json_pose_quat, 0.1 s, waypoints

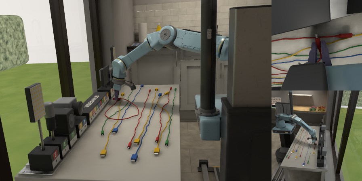R 407 636 38, 1 22 -98, 100 -1 0, 10. Base. Camera -1018 291 469, 95 16 -26, 14 -99 -6
{"arm": {"position": [0.407, 0.636, 0.038], "rotation": [0.075, -0.706, -0.699, -0.079], "gripper": 0.010}, "base": [0.000, 0.000, 0.000]}

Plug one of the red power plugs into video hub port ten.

{"arm": {"position": [0.405, 0.647, 0.036], "rotation": [0.077, -0.706, -0.700, -0.076], "gripper": 0.000}}
